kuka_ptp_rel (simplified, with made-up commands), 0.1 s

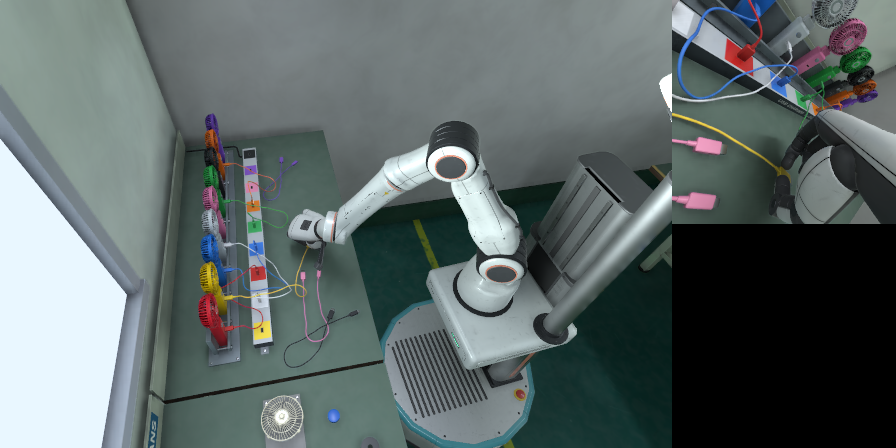R joints 29 25 123 86 -28 -74, 503 -359 17, -21 -28 -94, 76 -65 3, 2, tips 24 50 154, 26 83 157, 9 63 93, -14 59 83, -31 58 76. Torso joints 479. Base. Camera 615 476 1137, -15 -62 -77, -97 25 -1

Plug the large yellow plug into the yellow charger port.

PTP_REL {A1 0.02, A2 -0.18, A3 0.08, A4 0.21, A5 0.03, A6 -0.26}
GRIP(0.0)
